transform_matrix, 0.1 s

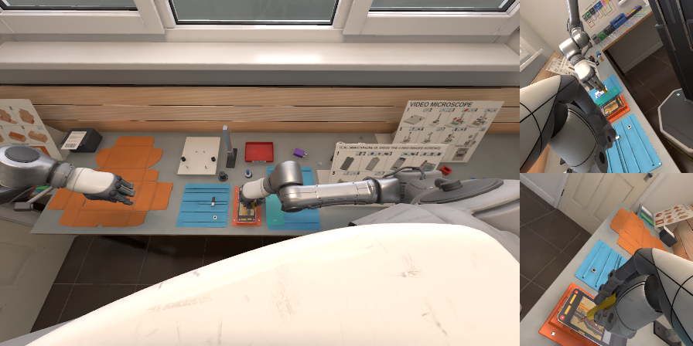R 375 -76 134, 2 1 -100, 32 95 2, 4, tips 17 38 134, 26 59 135, 8 58 135, -11 38 70. L 451 299 273, -6 -16 -98, 31 94 -17, 0, tips 23 -48 87, 19 -52 135, 6 -47 80, -11 -44 71. Base. Head -18 60. Camera 118 -21 828, 47 -16 -87, -31 -95 0
right matrix: -0.947 0.322 0.019 0.375 0.322 0.947 0.010 -0.076 -0.014 0.015 -1.000 0.134; gripper: 0.004; thumb: 0.017 0.038 0.134; index: 0.026 0.059 0.135; middle: 0.008 0.058 0.135; ring: -0.011 0.038 0.070
left matrix: -0.950 0.306 -0.056 0.451 0.311 0.936 -0.165 0.299 0.002 -0.174 -0.985 0.273; gripper: 0.000; thumb: 0.023 -0.048 0.087; index: 0.019 -0.052 0.135; middle: 0.006 -0.047 0.080; ring: -0.011 -0.044 0.071
base: 0.000 0.000 0.000
head: -0.315 1.046

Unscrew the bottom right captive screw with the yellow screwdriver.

right matrix: -0.727 0.685 0.035 0.356 0.685 0.728 -0.008 -0.071 -0.031 0.018 -0.999 0.133; gripper: 0.000; thumb: 0.020 0.055 0.128; index: 0.024 0.050 0.132; middle: 0.006 0.048 0.130
left matrix: -0.950 0.306 -0.057 0.451 0.311 0.936 -0.164 0.300 0.003 -0.174 -0.985 0.273; index: 0.018 -0.052 0.135
head: -0.313 1.046
